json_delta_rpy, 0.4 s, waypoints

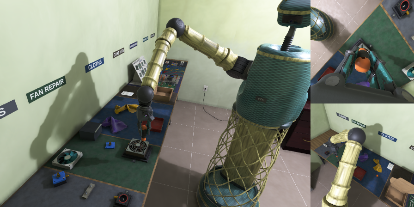R 777 -414 231, 0 0 -100, 85 -53 0, 31. Base. Camera 1353 160 858, -66 -58 -48, -68 73 6

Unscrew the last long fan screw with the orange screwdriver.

{"arm": {"position": {"x": 0.5, "y": 0.0, "z": -3.5}, "rotation": {"roll": 0.0, "pitch": -0.2, "yaw": 44.6}, "grip": 0.00}}
